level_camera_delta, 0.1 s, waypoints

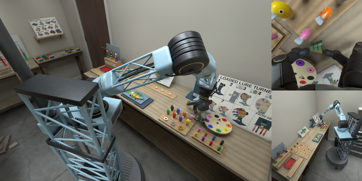R 429 744 667, 0 100 0, -2 0 100, 44, tips 0 -35 158, 30 122 159, 0 33 160, -30 125 156. Base. Camera 773, -3 59 81, 100 4 0

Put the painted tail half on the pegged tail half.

R500512500500499499501t500500500i500503497m500501500r500499501 B500500500
